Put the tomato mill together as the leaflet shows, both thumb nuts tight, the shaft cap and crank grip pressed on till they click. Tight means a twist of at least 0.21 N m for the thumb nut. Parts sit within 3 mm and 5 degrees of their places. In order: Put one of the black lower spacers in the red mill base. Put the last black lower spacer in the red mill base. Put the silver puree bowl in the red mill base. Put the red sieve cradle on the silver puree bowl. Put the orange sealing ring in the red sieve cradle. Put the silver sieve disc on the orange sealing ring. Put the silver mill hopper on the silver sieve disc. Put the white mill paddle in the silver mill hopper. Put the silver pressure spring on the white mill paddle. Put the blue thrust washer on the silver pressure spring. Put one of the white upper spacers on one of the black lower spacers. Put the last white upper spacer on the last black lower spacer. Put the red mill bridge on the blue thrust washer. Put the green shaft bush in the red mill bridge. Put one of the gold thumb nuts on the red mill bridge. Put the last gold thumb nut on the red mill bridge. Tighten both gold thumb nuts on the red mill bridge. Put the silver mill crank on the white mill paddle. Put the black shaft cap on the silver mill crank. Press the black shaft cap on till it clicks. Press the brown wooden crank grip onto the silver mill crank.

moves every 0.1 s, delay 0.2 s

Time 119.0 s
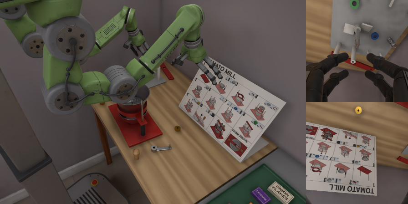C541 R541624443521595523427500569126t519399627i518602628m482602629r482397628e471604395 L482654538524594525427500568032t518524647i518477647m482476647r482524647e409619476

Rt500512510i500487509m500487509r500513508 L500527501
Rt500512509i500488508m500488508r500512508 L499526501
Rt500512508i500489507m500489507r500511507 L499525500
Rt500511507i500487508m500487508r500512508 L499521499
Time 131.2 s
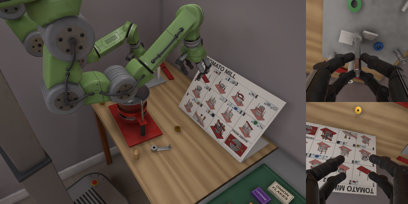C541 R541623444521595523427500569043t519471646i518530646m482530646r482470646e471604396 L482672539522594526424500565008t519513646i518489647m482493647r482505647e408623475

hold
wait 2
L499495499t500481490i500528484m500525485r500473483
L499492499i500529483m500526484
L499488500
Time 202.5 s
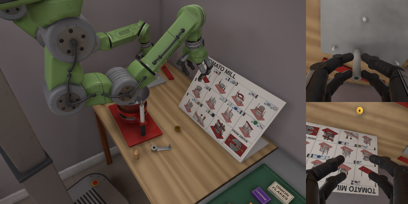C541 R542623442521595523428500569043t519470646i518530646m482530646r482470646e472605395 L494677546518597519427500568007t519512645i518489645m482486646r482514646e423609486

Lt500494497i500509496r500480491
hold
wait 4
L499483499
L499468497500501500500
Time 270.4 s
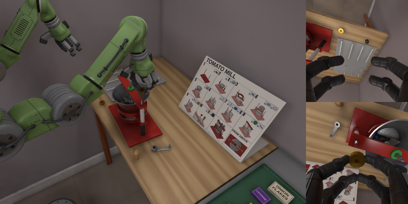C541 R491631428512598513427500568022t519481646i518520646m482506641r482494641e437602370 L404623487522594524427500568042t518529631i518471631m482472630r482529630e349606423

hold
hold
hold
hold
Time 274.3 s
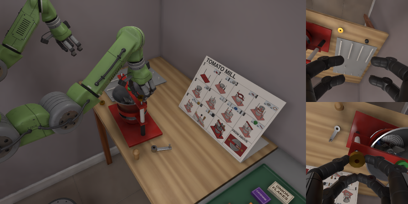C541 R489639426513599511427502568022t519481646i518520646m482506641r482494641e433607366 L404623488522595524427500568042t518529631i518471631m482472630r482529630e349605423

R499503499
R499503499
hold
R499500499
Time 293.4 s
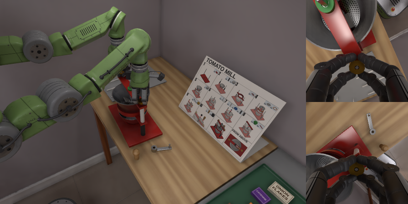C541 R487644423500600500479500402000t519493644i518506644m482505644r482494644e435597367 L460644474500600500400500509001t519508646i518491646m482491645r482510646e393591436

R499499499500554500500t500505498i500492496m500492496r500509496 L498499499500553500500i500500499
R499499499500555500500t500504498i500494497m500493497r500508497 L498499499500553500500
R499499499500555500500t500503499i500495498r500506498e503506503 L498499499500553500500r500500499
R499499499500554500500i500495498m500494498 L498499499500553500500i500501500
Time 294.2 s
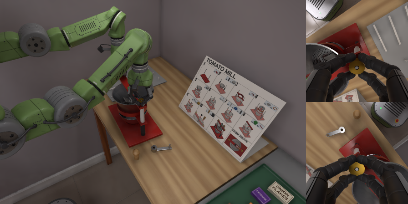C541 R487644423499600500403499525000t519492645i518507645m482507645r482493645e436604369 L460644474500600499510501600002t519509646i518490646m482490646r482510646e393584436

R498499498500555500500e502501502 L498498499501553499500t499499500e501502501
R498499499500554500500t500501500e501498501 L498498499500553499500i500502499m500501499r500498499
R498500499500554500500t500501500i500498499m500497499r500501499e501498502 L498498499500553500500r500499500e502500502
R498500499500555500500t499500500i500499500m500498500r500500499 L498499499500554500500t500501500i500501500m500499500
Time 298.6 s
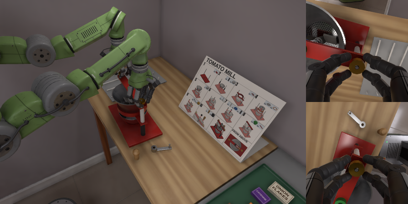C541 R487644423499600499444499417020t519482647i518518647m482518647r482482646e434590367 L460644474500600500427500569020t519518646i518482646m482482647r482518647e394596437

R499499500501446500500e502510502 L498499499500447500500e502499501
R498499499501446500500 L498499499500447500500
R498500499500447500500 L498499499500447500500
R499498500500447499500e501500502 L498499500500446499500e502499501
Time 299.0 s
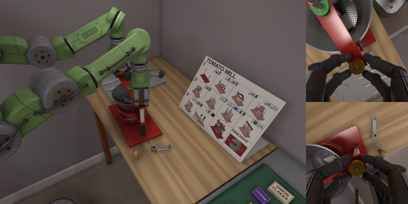C541 R487644423500600499520500402020t519482647i518518647m482518647r482482646e434589367 L460644474500600500400500497020t519518646i518482646m482482647r482518647e394597437

R498499500500446500500 L498499500500446499500
R498499499500450500500 L498499499500450500500
R499499499500468500500 L498499499500468500500
hold
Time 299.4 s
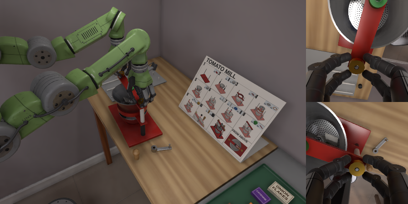C541 R487644423500600500583500445020t519482647i518518647m482518647r482482646e434590366 L460644474500600500432500427020t519518646i518482646m482482647r482518647e394597437

hold
R498500499500500500500
hold
Rt500503500i500497500m500497500r500502500 Lt500498500i500502500m500503500r500496500
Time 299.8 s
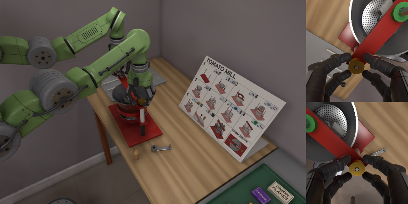C541 R487644423500600500595500470020t519482647i518518647m482518647r482482646e434588366 L460644474500600500455500411020t519518646i518482646m482482647r482518647e394598437

Rt500505500i500495500m500495500r500505500 Lt500496500i500504500m500505500r500494500
Rt500505500i500495500m500495500 Lt500496500i500504500m500505500r500494500
Rt500505500i500495500m500495500r500505500 Lt500496500i500504500m500505500r500495499
Rt500501500i500499500m500498500r500501500 Lt500496500i500504500m500504500
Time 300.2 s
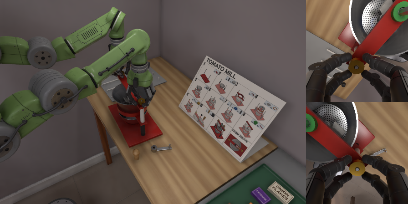C541 R487644423500600500596500470015t519485647i518516647m482515647r482483646e434588366 L460644474500600500455500411016t519516646i518484646m482484647r482515647e394598437

Rt500506498i500492497m500492497r500507497 Lt500498499i500504499m500504498r500495498
Rt500509496i500487494m500487494r500512495 Lt500493497i500511495m500511495r500488495
Rt500506497i500491496m500491496r500508497 Lt500489494i500518491m500518491r500481491
R499498499500504500500t500506497i500491496 L498498499500503500500t500487494i500521490m500521490r500479490
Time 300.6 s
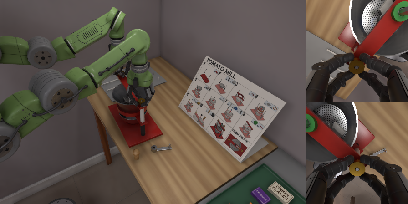C541 R487644423500600500596500470008t519489647i518512647m482511646r482488646e434588366 L460644474500600500455500411008t519511646i518487646m482489647r482511646e394598437

R499498500500522500500t500507497i500490496m500493497r500505498 L499498499500522500500t500487494i500521490
R499498500500542499500m500492497r500506498 L499498498500543500500m500519490r500482490
R498498499500552499500t500508496i500490496m500491496r500508497 L498497498500554500500t499489495r500482491
R499498499500554500500t499510496i500489495m500490495r500509496 L498497499500556499500t499492496i500514493m500516492r500484492
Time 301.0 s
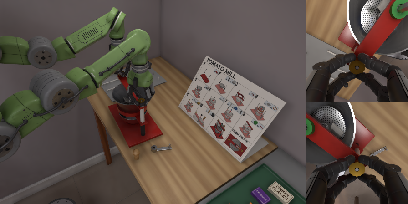C541 R487644423500600499591500458004t519490646i518510645m482508645r482492645e434589366 L460644474500600500444500417001t519508644i518491645m482493644r482505644e394598437

R498498499501554500500t499507497i500489495m500489495r500509496 L498497499500556499500t499494498i500512495m500513494r500487494
R498497499500553499500i500490495m500490495r500508496 L498497499500555500500t499496498i500509496m500511495r500489495
R498498499500553499500t499504498i500492496m500492496r500507497 L498497499500555500500t499497499i500508497m500510496r500491496
R498498499500554500500t499503498i500494497m500494497r500505498 L498498498500555500500t499498499i500506498m500507497r500493497
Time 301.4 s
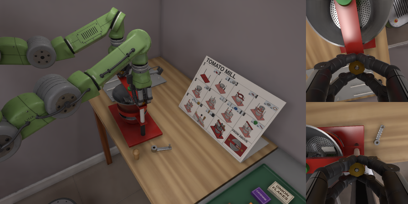C541 R487644423500600500535500406000t519493645i518507645m482506644r482493644e434593367 L460644474500600500401500483000t519506644i518493644m482494644r482505644e393597436

R499498499500554500500t499503499i500495498m500495498r500504499 L498498498500555500500t499499500i500503499m500506498r500495498
R499498499500554500500t499503499r500503498 L498498498500556500500t499501500i500502499m500504498r500496499
R499498499500554499500t500504499i500494498m500494498r500505498 L498498499500556500500t499501500i501500500m500502499r500498499
R499498499500554500500 L497498499500556500500t499502500i500499500m500501499r500498499
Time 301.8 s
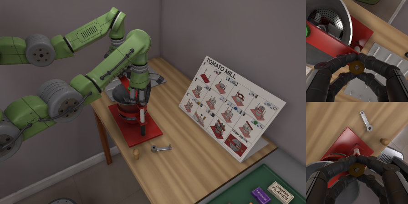C541 R487644423499600500459499409000t519492645i518507645m482506645r482493644e435598367 L460644474500600500420500560000t519507645i518492645m482493645r482506645e393595436

R499498499500553500500i500495498m500495498r500504499 L497498498500555500500t500501501i500501500m500499500r500501500
R499498499500553500500t499502500i500497499m500497499r500502500 L498499498500555500500t500499500i500503499m500501499r500499499
R498498498500554500500t499501500i500498499m500498499r500501500e503505503 L497499499500555500500t500497499i500506498m500505498r500495498
R499498498500554500500t499500500i500499499m500499500r500499500e502501502 L497499499500556500500m500504499r500495498e501494502
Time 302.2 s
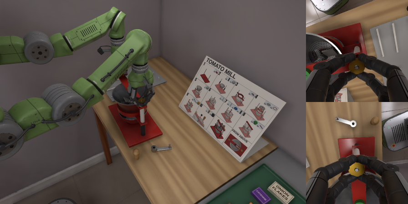C541 R487644423499600500406499466000t519493645i518507645m482506645r482493644e436602368 L460644474500600500489500599003t518509645i518490646m482493645r482507646e393592436

R499499498500554500500t499500500i500499500m500501500 L498499499500556500500t500498499i500504498m500503499r500496498
R498498498500554500500t500499500i500499500r500499501 L498498499500555500500t500499500i500503499m500501500r500497499
R498498499500554500500t500499500i500500501r500499501 L498498499500555500500t499500500i500502499r500498499
R498499499500553500500i500501500r500498501 L498499499500555499500i500501499
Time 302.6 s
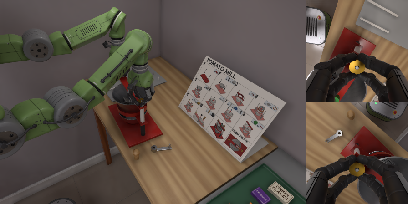C541 R487644423500600501410499543000t519492646i518508646m482508646r482492645e436604368 L460644474500600499565501576001t519508645i518491646m482494645r482508645e393590436

R498499499500553500500m500499500 L498499499500556499500t499501500i500501500m500499500r500499500
R498499499500553500500m500500501 L497499499500556500500i500501500
R498499499500554501500 L498499499500555500500
R498499499500554501500 L498499499500555499500t500499500i500502499m500501500r500498499
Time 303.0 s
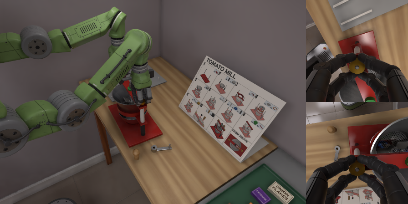C541 R487644423500600501467500594001t519491646i518508646m482509646r482492646e437608369 L460644474500600499600500505002t519509645i518491646m482493645r482508646e393587436

R498499499500554500500m500500499 L498498499500556499500r500497499e500496501
R498499499500553500500 L498499499500556500500i500503499
R498499499500553500500i500501500 L498499499500555500500i500502499r500498499e502500501
R499499499500554500500 L498498499500551500500t499500500i500501500m500499500r500499500
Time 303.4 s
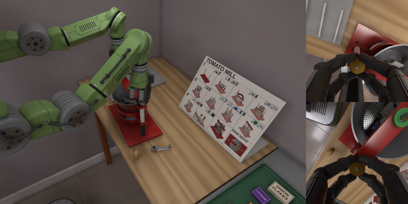C541 R487644423500600500545500589002t519491646i518509646m482510647r482491646e437610370 L460644474500600500571500430002t519509646i518491646m482493645r482508646e392584436

R499499499500554500500m500499500 L498499499500533500500t499501500
R499498499500550500500i500499500m500498500r500501500 Li500501500r500500499
R498498499500532499500t500501500i500498500m500497500e498490499 Lr500501500
R498499499500512499500m500497499 Lt500501501i500500499m500499501
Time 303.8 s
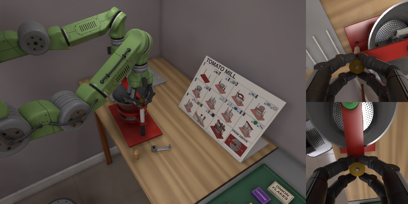C541 R487644423500600500595500532002t519491646i518509646m482510646r482491646e437609370 L460644474499600500511500401002t519509646i518490646m482492646r482508646e393583436

Ri500499500m500498499 Lt500499500i500502499m500501500r500498500
Rr500499500 Li500503499r500497499
R499496499t499500500i500501500m500499500 L498496499i500502499r500498499
R499497499500496500500t500498500i500502500m500501500r500497500 L498497499500497500500t500502500i500500499m500498500r500501500
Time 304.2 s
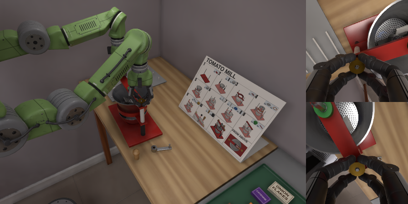C541 R487644423500600500600500504001t519491646i518508646m482510646r482491646e436607369 L460644474499600500510500401002t519509646i518490646m482492646r482508646e393583436

R498498499500490500500t500494500i500506500m500505500r500494500 L498498499500490499500t500506500i500495500m500494500r500506500
R498498498500473500500t500492500i500509500m500508500r500493500 L498498499500472499500t500509501i500492501m500491501r500509501
R498499499500456500500i500508500m500508500r500494500 L498498499500455500500i500492501m500491501r500510501
R499499499500448500500 L498499499500446500500i500494501
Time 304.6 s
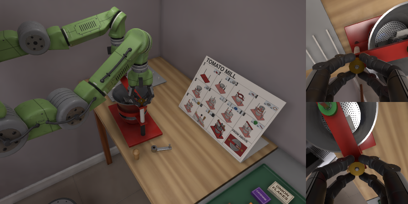C541 R487644423500600500599500515009t519487646i518512646m482512646r482487646e436606369 L460644474500600500521500402008t519512646i518488646m482489646r482511646e392583436

R499499500500447500500m500502500 L499499500500445500500i500498500r500503500
R499500500500447500500 L498500500500445500500m500499500
R499499500500447500500 L498499500500444500500r500499500
R499499499500447500500e499488499 L498500499500444500500
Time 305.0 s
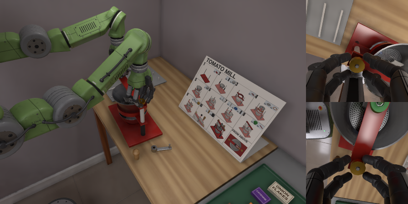C541 R487644422500600500562500579020t518482646i518518646m482518646r482483646e436604368 L460643474500600500584500446020t519518647i518482647m482482647r482519647e393586436

R498499499500447500500 L499499499500445500500
R498499499500447500500 L498499499500445500500
R498499499500447500500 L498499499500445500500
R499499500500447500500 L498499499500445500500
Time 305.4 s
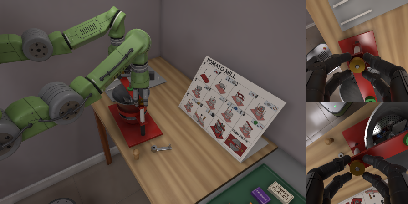C541 R487644423500600500488500599020t518482646i518518646m482518646r482482646e435599367 L460644474500600499597500524020t519518647i518482646m482482647r482518647e393590436

R499499500500447500500 L499499500500445500500
R499499500500447500500 L499499500500445500500
R499499499500447500500e500487500 L498499500500445500500
R499499499500447500500 L498499499500445500500
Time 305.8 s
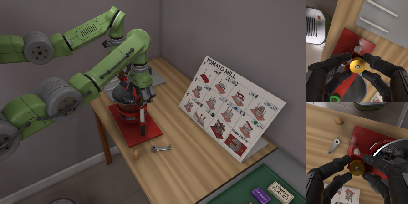C541 R487644423499600500421499561020t518482646i518518646m482518646r482482646e435596367 L460644474500600500549500587020t519518647i518482646m482482647r482518647e393593436

R498499499500446500500 L498499499500444500500
R498499500500446499500 L498499499500444500500
R498499500500447499500e501497501 L498499499500445500500e502500501
R498499499500447500500e502501502 L498499499500445500500e501498502
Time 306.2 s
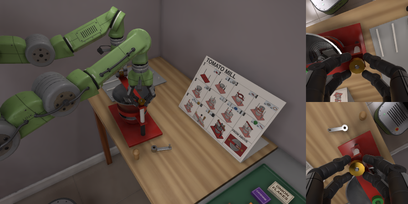C541 R487644423499600500401499487020t518482646i518518646m482518646r482482646e434591367 L460644474500600500469500595020t519518647i518482646m482482647r482518647e393595436

R499499499500447500500 L498499500500445500500
R499499499500447500500e502500502 L498500500500445500500e502498502
R499499500500447500500 L499499499500445500500
R499499500500447500500 L499499499500445499500
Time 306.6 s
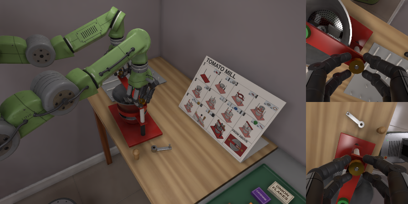C541 R487644423500600499439499421020t518482646i518518646m482518646r482482646e434590367 L460644474500600500410500543020t519518647i518482646m482482647r482518647e394596436

R498499499500447500500 L498499500500445499500
R498499499500446500500e501506501 L497499500500444500500e500500502
R498499499500447500500 L498499499500444500500
R498499500500447500500e502504501 L499499499500445500500e502499501
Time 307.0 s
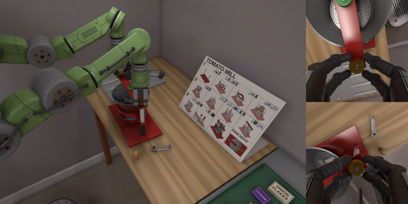C541 R487644423500600499513499401020t518482646i518518646m482518646r482482646e434588367 L460644474500600500407500464020t519518647i518482646m482482647r482518647e394597436

R499498500501447500500 L499499499500449500500
R499500499500447500500 L498499499500467499500
R499500499500450500500e501499501 Le502504501
R498499499500468500500 L498499500500498500500
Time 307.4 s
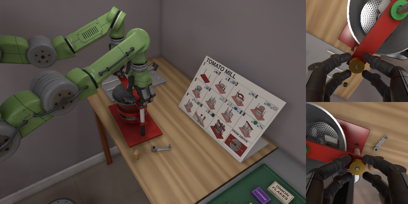C541 R487644423500600500579500439020t518482646i518518646m482518646r482482646e434589366 L460644474500600500457500410020t519518647i518482646m482482647r482518647e394597437

R498499499500488500500 L498498500
hold
hold
hold
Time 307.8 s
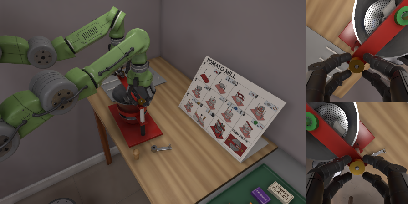C541 R487644423500600500596500473020t518482646i518518646m482518646r482482646e434589366 L460644474500600500462500408020t519518647i518482646m482482647r482518647e394598437

hold
R499500499 L499500499
R499501499 L499501499
L498501499
R498500500
hold
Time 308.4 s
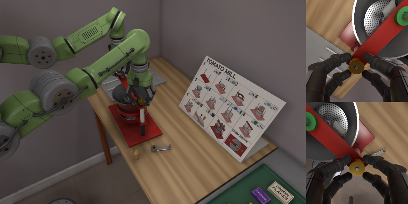C541 R487644422500600500596500473020t518482646i518518646m482518646r482482646e434589366 L460644474500600500461500408020t519518647i518482646m482482647r482518647e394598437

hold
Rt500504500i500497500m500497500r500503500 Lt500496500i500503500m500504500r500496500
Rt500505500i500496500m500495500r500504500 Lt500494500i500505500m500506500r500495500
Rt500505500i500496500 Lr500495500
Rt500504500i500496500m500495500r500504500 Lt500496500i500505500m500505500r500496500
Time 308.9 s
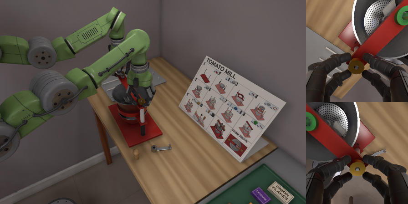C541 R486644423500600500596500473019t518483646i518518646m482518646r482483646e434589366 L460644474500600500461500408019t519517647i518482646m482482647r482517647e394598437

Ri500496500m500496500r500504500 Lt500498499i500502499m500503499r500497499
Rt500502499i500497499m500496499r500503499 Lt500493497i500509496m500510496r500491496
Rt500508496i500489495m500489495r500510495 Lt500490495i500515493m500515493r500485493
Rt500509496i500487494m500488494r500511495 Lt500489495i500516493m500516492r500484493
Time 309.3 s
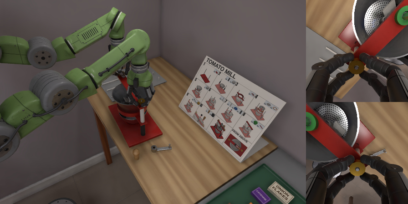C541 R487644423500600500596500473009t518489647i518513646m482512647r482488646e434589366 L460644474500600500461500408008t519511647i518487647m482488647r482512647e394598437

R498499499500506500500t500509496i500487494m500488494r500511495 L498498499500507500500
R498498499500527500500t500509496i500486494m500487494r500511495 L498498499500526500500t499492497m500512494r500490496
R498498499500546500500r500510496 L498497499500544499500t499494498i500510496m500511496r500492497
R498498499500553500500t499510495i500484493m500487494r500509496 L498497499500552499500t499496499i500509497m500509497
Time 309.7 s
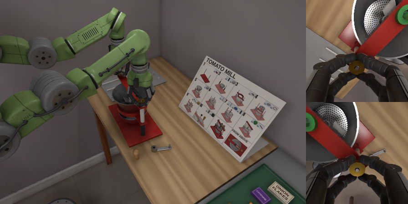C541 R487645423500600500595500470004t519491645i518511645m482508645r482492644e434589366 L460645474500600500458500409000t519506644i518492644m482493644r482506644e394598437

R498498499500554499500t499512494i500483492m500486493r500511495 L498498499500553500500t499497499i500507498m500507498r500494498
R498498499500555499500t499513494i500482491m500485492r500512494 L498498498500553500500t499499499i500505499m500504498r500496499
R498498499500555500500t499512494i500483492m500486493r500511495 L498498498500553500500t499500500i500503500m500502499r500498500
R498498499500555500500i500484492 L498498498500553500500t499501500i500502500m500501499r500499500
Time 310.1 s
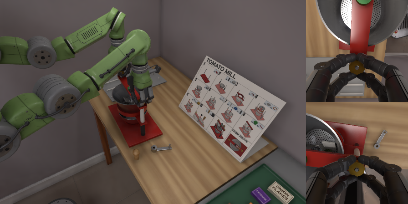C541 R487645423500600499551500414002t519491645i518510645m482507644r482494643e434593367 L460644474500600500409500458000t519506645i518492645m482494645r482507645e394597437

R498498499500555500500t499509496i500488495m500488495r500510496 L498498498500553500500t499501500i500501500m500500499
R498497499500554500500t499508496i500489495m500489495r500509496 L497499498500553500500t499501500i500500499m500499500r500500501
R498498499500554500500t499508497i500490496m500490496r500508497 L497499499500554500500i500499500
R498498499500555499500t499507497i500492496m500492496r500507497 L498499499500553500500t500501501m500499501r500501500
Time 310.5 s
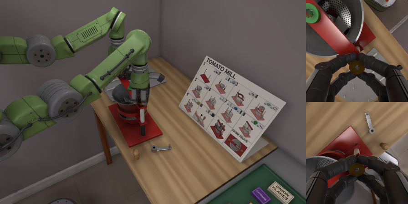C541 R487645423500600500473499404000t519493645i518507644m482506644r482494644e435598367 L460644474500600500406500534000t519508646i518492646m482493645r482508646e393596436

R498498499500555499500t499506498i500493497m500493497r500506498 L498499499500553500500
R499498499500554500500t499505498i500495498m500495498r500504499 L497499499500553500500
R499498499500554501500t499504498i500497499m500497498r500503499 L497499499500553500500m500499500
R499498498500555500500t499503498i500498499m500498498r500501499e503501502 L498499499500553500500t499501500i500499500
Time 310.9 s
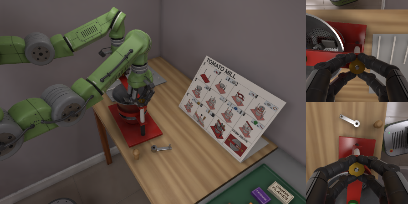C541 R487645423500600500412500453000t519492645i518508644m482506645r482493644e435602368 L460644474500600500458500591002t519508646i518490646m482492646r482509646e393593436

R498498498500555500500t500502499i500499499m500499499r500499500e501497501 L498499499500553500500
R498498498500554500500 L497499499500553499500
R498498498500555500500t500504498i500496498m500496498r500502499e502501502 L497499498500553499500t500501500
R498498498500555500500t499506497i500494497m500494497r500505498e501498502 L498499499500553500500
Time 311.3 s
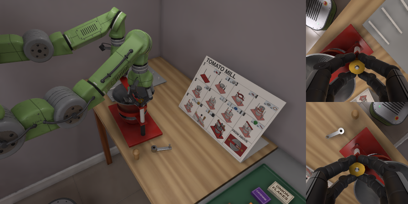C541 R487645423500600500405500531001t519492645i518509645m482507645r482493644e436604368 L460644474500600499534501594003t519509646i518489646m482492646r482509646e393590436

R498498498500554500500i500493497 L498499499501554500500
R498498499500554500500t499506498i500491497m500492497r500506498e502500502 L498498499501553500500i500501500r500499500
R498498499500555500500m500491497e501497502 L497499499500553500500t500499500i500503500m500501500r500498500
R498498499500555500500m500492497e501497501 L498499499500553500500i500504499m500502500r500497499
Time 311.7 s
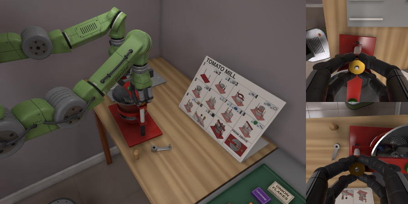C541 R487645423500600500456500590000t519493645i518509645m482507645r482493644e436605368 L460644474500600500591500542004t519509646i518489646m482492646r482509646e393588436

R498498499500555500500t499504498i500494498m500494498r500503499e501499501 L498498499500553499500i500503499m500501500
R498498499500554500500t499502499i500497499m500497499r500501500e501500502 L498498499500553499500i500502499r500499499
R498498499500554500500t499501499i501499499m501499499r501499500e501499502 L498499499500553500500t499500500i500501500m500499500
R498498499500555500500t499500500i501500500m501500500r501497501 L498499499500553500500
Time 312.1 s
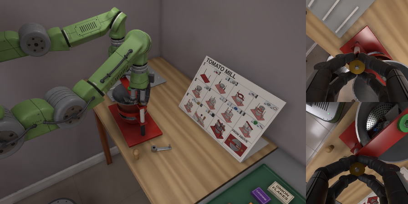C541 R487645423500600500535500594000t519493645i518509645m482507645r482494644e436604368 L460644474500600500594500466003t519509646i518490646m482492646r482509646e393584436

R498498499500555500500m500501500 L498498499500554500500t499501500
R498498499500554500500 L498498499500553500500i500501499r500500501
R498499499500548499500 L498498499500547500500m500499500
R498499499500528499500i501500500r500497501 L498499499500527500500
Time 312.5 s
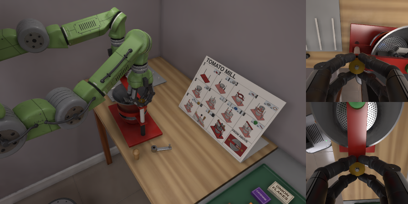C541 R487644423500600500592500540002t518492646i518510646m482508645r482493645e436606369 L460644474500600500543500410003t519509646i518490647m482492646r482509646e392580436

L498499499500509500500
R498498498501501500500t500500499
Lr500501500e500519501
R498499499500500500500m500499500r500498501 Le500519501
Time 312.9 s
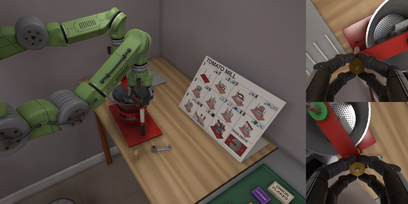C541 R487644423501600499600499496002t518492646i518510646m482509646r482492645e437608370 L460644474499600500500500400004t518510646i518490646m482491646r482509647e393578436

Rt500503499i501495498m501495498r501503499 Le500516501
Rt500506498i501490496m501491496r501508497 Le500514501
Rt500507497i501488495m501489495r501509496
hold
